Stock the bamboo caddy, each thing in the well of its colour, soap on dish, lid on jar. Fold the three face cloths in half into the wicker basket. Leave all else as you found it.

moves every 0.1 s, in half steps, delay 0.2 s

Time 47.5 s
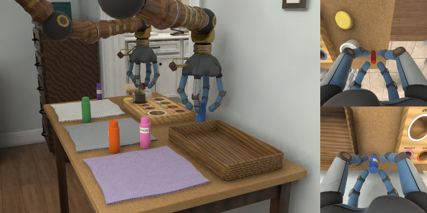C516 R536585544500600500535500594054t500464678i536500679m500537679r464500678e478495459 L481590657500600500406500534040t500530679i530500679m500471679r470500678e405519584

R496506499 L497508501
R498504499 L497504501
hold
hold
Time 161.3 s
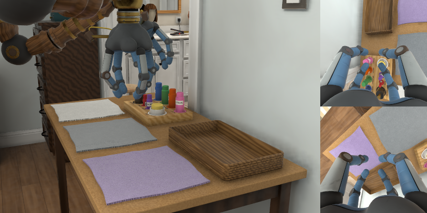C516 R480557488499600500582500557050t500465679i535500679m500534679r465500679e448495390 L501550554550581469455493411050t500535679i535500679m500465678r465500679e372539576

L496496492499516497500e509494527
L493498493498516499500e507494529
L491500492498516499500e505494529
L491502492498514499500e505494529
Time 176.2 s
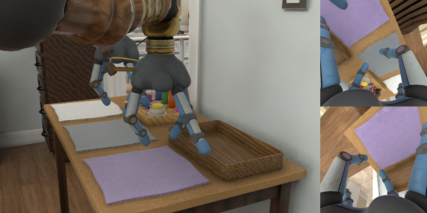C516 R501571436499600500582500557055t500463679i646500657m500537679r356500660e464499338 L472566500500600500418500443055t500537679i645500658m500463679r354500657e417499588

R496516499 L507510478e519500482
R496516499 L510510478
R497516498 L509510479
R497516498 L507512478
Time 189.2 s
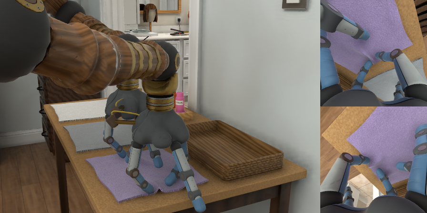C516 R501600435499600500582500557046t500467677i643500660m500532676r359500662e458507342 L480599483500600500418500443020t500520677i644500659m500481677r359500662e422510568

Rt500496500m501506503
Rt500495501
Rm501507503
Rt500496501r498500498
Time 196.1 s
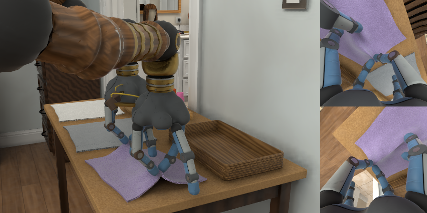C516 R501590435499600500582500557002t500485676i616500677m500506673r384500676e460504340 L480590483500600500418500443002t500513675i616500677m500491674r384500677e424508570

L497498501
R497496501 L497496501
R497492501 L497492501
R497490501 L497490501
R497486501 L497488501
R497484501 L497484501
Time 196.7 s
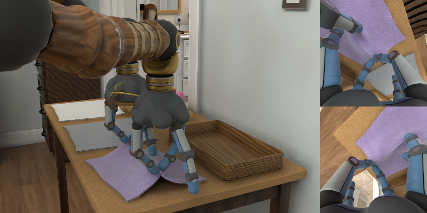C516 R501589435500600500582500557002t500485676i616500677m500506673r384500676e460504340 L480589483500600500418500443002t500513675i616500677m500491674r384500677e424507570

R499480502 L497480501
R499476502 L497478501
R497474501 L499476502
R497474501 L497474501
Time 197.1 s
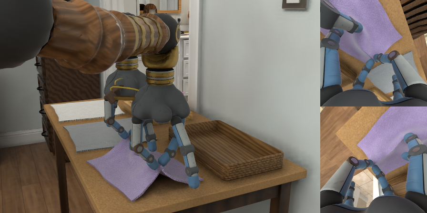C516 R501585435500600500582500557002t500485676i616500677m500506673r384500676e460503340 L480585483500600500418500443002t500513675i616500677m500491674r384500677e424507571

R497474501 L497472501e511488505
R497472501 L497472501e511486505
R497472501 L497472501
R499472502 L497472501
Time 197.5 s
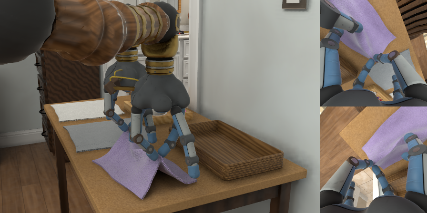C516 R501579435500600500582500557002t500485676i616500677m500506673r384500676e461501339 L480579483500600500418500443002t500513675i616500677m500491674r384500677e426504572

R499472502 L499472502
R499472502 L499472502
R499472504 L499472502
R501472506 L502472504
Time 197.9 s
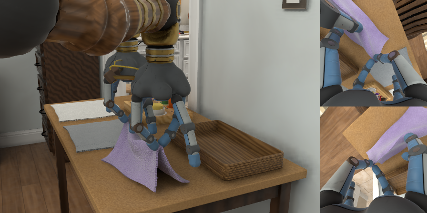C516 R501573435500600500582500557002t500485676i616500677m500506673r384500676e462500338 L480573483500600500418500443002t500513675i616500677m500491674r384500677e427503573

R504474505 L504474508
R508476510 L508476510e513484506
R511478512 L511480512e513482506
R515482514 L515482514
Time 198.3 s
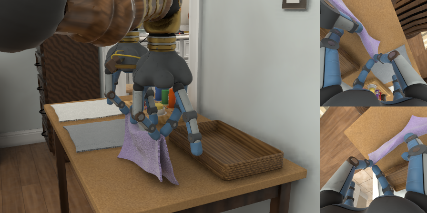C516 R502568436499600500582500557002t500485676i616500677m500506673r384500676e465499339 L481568484500600500418500443002t500513675i616500677m500491674r384500677e428500574

R516488515 L516488515
R518490517 L518492517
R518494517 L520494518
R518496517 L518496517
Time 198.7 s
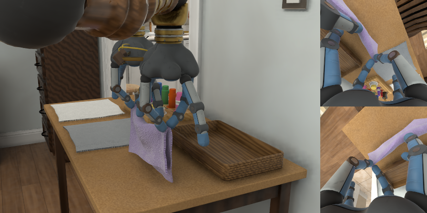C516 R506565439499600500582501557002t500485676i616500677m500506673r384500676e469498343 L486565487500600500418500443002t500513675i616500677m500491674r384500677e430498575

R518498517 L518498517
R518498517 L518498517
R516498515 L516498515
R512498515 L515498514e507490504
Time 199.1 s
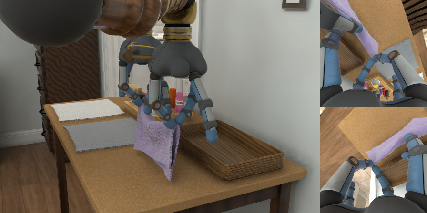C516 R511565443499600500582501557002t500485676i616500677m500506673r384500676e473498346 L490565491500600500418500443002t500513675i616500677m500491674r384500677e430497576

R511498512 L511498512e507490504
R511498509 L510498511e503492502
R508498510 L508498510
R504498508 L504498508
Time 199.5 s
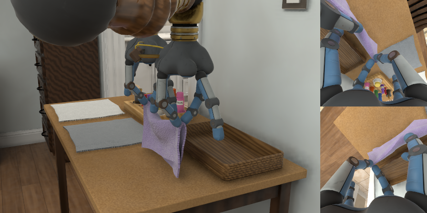C516 R515565445499600500582501557002t500485676i616500677m500506673r384500676e476498349 L494565493500600500418500443002t500513675i616500677m500491674r384500677e431495577

R502498504 L502500504
hold
hold
L496498502
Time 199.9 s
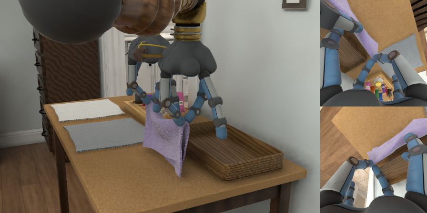C516 R516565447499600500582501557002t500485676i616500677m500506673r384500676e476498350 L495565494500600500418500443002t500513675i616500677m500491674r384500677e431495577

hold
hold
hold
hold
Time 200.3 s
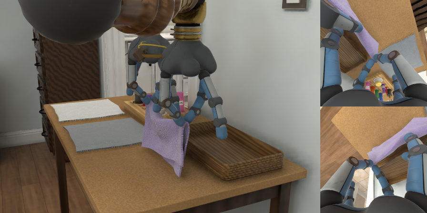C516 R516565446499600500582500557002t500485676i616500677m500506673r384500676e476498350 L495565494500600500418500443002t500513675i616500677m500491674r384500677e431495577

hold
hold
hold
hold
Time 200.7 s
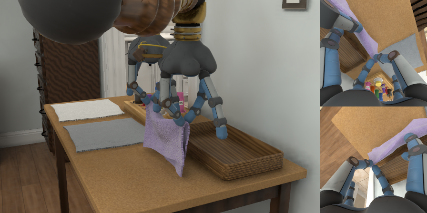C516 R516565446499600500582500557002t500485676i616500677m500506673r384500676e476498350 L495565494500600500418500443002t500513675i616500677m500491674r384500677e431495577

hold
hold
hold
hold
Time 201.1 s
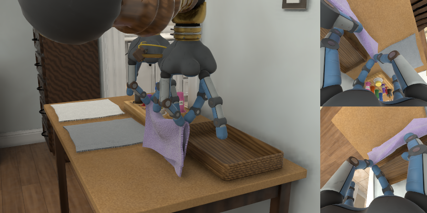C516 R516565446499600500582500557002t500485676i616500677m500506673r384500676e476498350 L495565494500600500418500443002t500513675i616500677m500491674r384500677e431495577

L497498501
R496500499 L496498499
R494502498 L494498498
R491504499 L491498496
R489508498 L487498494
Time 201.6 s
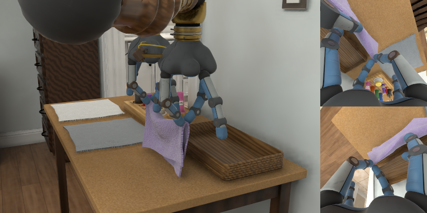C516 R515565446499600500582500557002t500485676i616500677m500506673r384500676e476498350 L494565494500600500418500443002t500513675i616500677m500491674r384500677e431495577

R489510495 L486498493
R487508494 L484498492
R486508493e496498492 L482498491
R482506491 L482498491
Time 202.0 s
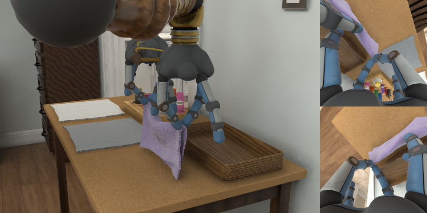C516 R514567445499600500582500557002t500485676i616500677m500506673r384500676e474499349 L492565493500600500418500443002t500513675i616500677m500491674r384500677e430496577

R482504491 L482498491
R482504491 L482498491
R481504490 L482498491
R481502490 L483498489
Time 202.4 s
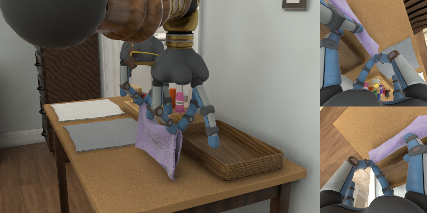C516 R511569443500600500582500557002t500485676i616500677m500506673r384500676e472499346 L489565490500600500418500443002t500513675i616500677m500491674r384500677e429497576

R482502491 L483496489e504498498
R482502491 L484496492
R482502491 L484498492
R482502491 L482500491
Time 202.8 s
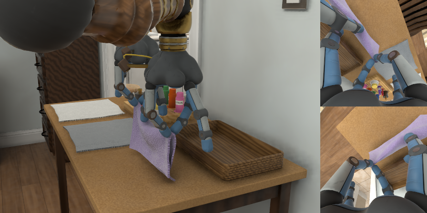C516 R507570441500600500582500557002t500485676i616500677m500506673r384500676e469500343 L486564488500600500418500443002t500513675i616500677m500491674r384500677e429498576

R481500490 L482498491
R481500490 L482498491
R482502491 L482498491
R484502492 L484498492
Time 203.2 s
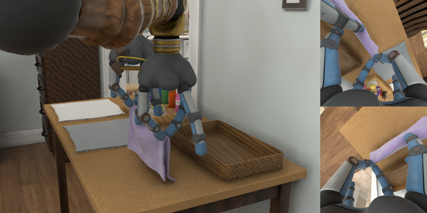C516 R503570438500600500582500557002t500485676i616500677m500506673r384500676e465500341 L483564486500600500418500443002t500513675i616500677m500491674r384500677e429499575

R484502492 L486498493
R487500494 L487498494
R491500496 L491498496
R492500497 L492498497
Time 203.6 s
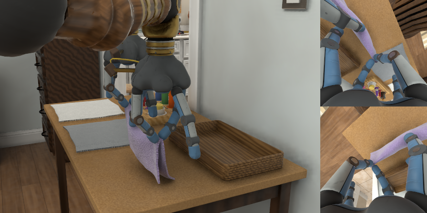C516 R500571436500600500582500557002t500485676i616500677m500506673r384500676e463500339 L480564484500600500418500443002t500513675i616500677m500491674r384500677e428500574

hold
R496500499
L499502502
R494500501 L501504503
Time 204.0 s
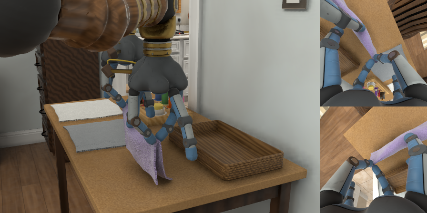C516 R499572436500600500582500557002t500485676i616500677m500506673r384500676e462500338 L479564483500600500418500443002t500513675i616500677m500491674r384500677e428500574

R494502501 L502506501
R496504499 L503510502e504496501
R494506498 L505514503
R493506500 L506514506
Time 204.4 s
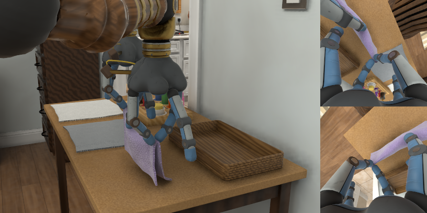C516 R499572436499600500582500557002t500485676i616500677m500506673r384500676e462500338 L480566483500600500418500443002t500513675i616500677m500491674r384500677e429500574

R493506500 L504514505
R493506500 L505512503
R493506500 L505514503
R494506498 L505514503
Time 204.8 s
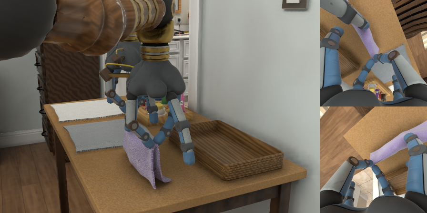C516 R498574435499600500582500557002t500485676i616500677m500506673r384500676e461501338 L481569484500600500418500443002t500513675i616500677m500491674r384500677e428501574

R494506498 L505514503
R493506500 L505514503
R494506501 L507514504
R496506499 L507512504
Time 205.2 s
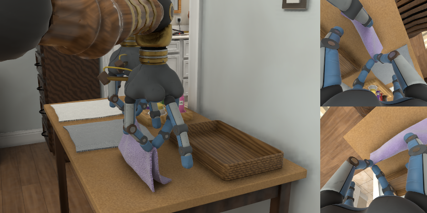C516 R497576435499600500582501557002t500485676i616500677m500506673r384500676e460501338 L483572485500600500418500443002t500513675i616500677m500491674r384500677e428502573

R494506498 L504512505
R493504500 L502510504
R493504500 L502508501
L502504501
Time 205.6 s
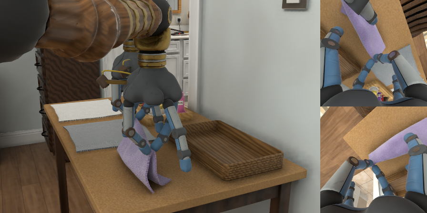C516 R496578435499600500582500557002t500485676i616500677m500506673r384500676e459502338 L485576485500600500418500443002t500513675i616500677m500491674r384500677e428502573

L499502502
hold
hold
hold
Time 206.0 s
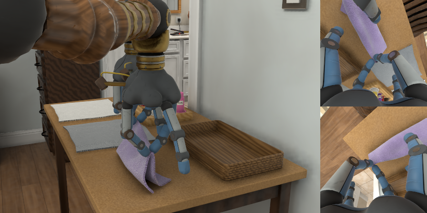C516 R496578435499600500582500557002t500485676i616500677m500506673r384500676e459502338 L485577485500600500418500443002t500513675i616500677m500491674r384500677e428503572

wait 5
R497496501 L497496501
R499494502 L497494501
R499490502 L499490502e508490503
R499486502 L499486502
R502482501 L497482501
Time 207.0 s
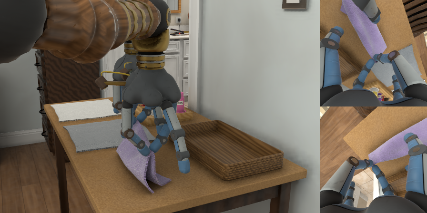C516 R496577435499600500582500557002t500485676i616500677m500506673r384500676e459502338 L485576485500600500418500443002t500513675i616500677m500491674r384500677e428502573

R502476501 L497478501
R501472503 L497476501
R502468504 L497472501
R503466502 L497468501
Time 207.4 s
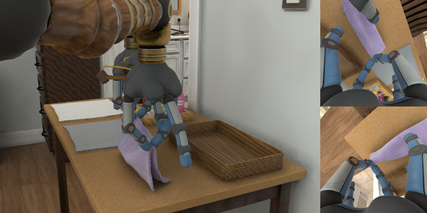C516 R497573435500600500582500557002t500485676i616500677m500506673r384500676e461500337 L485572485500600500418500443002t500513675i616500677m500491674r384500677e429501573

R505462503 L499464502
R505460503 L499462502e512482503
R507458504 L501460503e514478504
R511458505 L504458505e514480504
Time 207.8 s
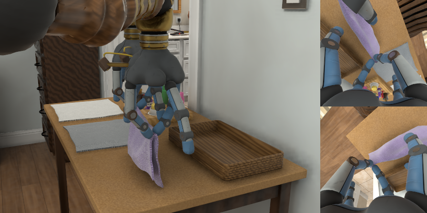C516 R498566435500600500582500557002t500485676i616500677m500506673r384500676e463498338 L486565486500600500418500443002t500513675i616500677m500491674r384500677e430498574

R518458509 L509460508e515482503
R525462514 L518464512e515480503
R530470517 L528470516
R535476520 L531478518
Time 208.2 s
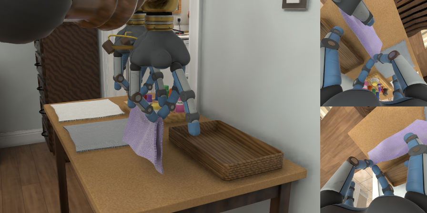C516 R502557437500600500582500557002t500485676i616500677m500506673r384500676e468496340 L488556487500600500418500443002t500513675i616500677m500491674r384500677e433494576

R539484521e537486524 L535486520
R539492521e537486524 L536492521
R541496522501498498500 L538496522500498500500
R541496522 L538498522
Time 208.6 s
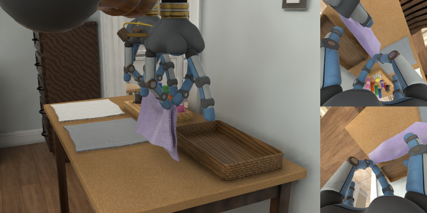C516 R510552441499600500582501557002t500485676i616500677m500506673r384500676e476493345 L495552491500600500418500443002t500513675i616500677m500491674r384500677e436490576

R540498524500498500500 L536498521499498497500e510486499
R540498524 L535498520499496497500e511484498
R540498524499498497500 L535498523
R541498522499496497500 L536498521
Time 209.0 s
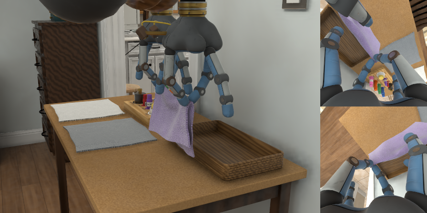C516 R520552446498600500581501559002t500485676i616500677m500506673r384500676e483492351 L504552495500600500419500442002t500513675i616500677m500491674r384500677e438487575

R539498521 L536498521501498498500
R541498522501498498500 L538498522
R541498522 L538498522500498500500
R541496522501498498500 L536498521e514484493
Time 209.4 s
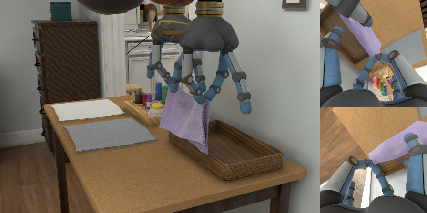C516 R530552451499600499580501560002t500485676i616500677m500506673r384500676e488490357 L513552500500600500420500440002t500513675i616500677m500491674r384500677e440485574

R540496524 L536498521499496497500e513484494
R540498524501498498500 L536498521e514486490
R541498522499498497500 L535498523e516486487
R539498521499498497500 L536498521501498498500
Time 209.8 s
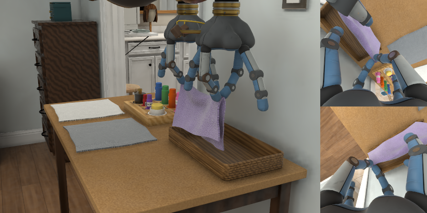C516 R539552456499600500579501561002t500485676i616500677m500506673r384500676e494487363 L522552505500600500421500439002t500513675i616500677m500491674r384500677e443482573

R538498522501498498500 L536498521
R541496522501498498500e526482534 L536496521501498498500
R541496522501498498500 L536498521500496500500
R540496524 L536498521
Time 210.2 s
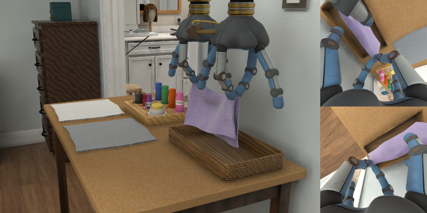C516 R549553460499600500578501562002t500485676i616500677m500506673r384500676e499484370 L531552509500600500422500438002t500513675i616500677m500491674r384500677e446479570

R540498524499498497500 L537498524499498497500
R539498521 L536498521
R537498520 L535500520e524480475
R536500521 L533502519
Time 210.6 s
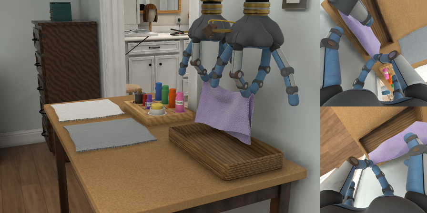C516 R559553465499600500577501564002t500485676i616500677m500506673r384500676e503481378 L540553514500600500423499436002t500513675i616500677m500491674r384500677e449477566

R535504520501500498500 L530506520
R531510518e514490538 L527510518
R523516515e511492534 L520516513
R515520510 L511522509
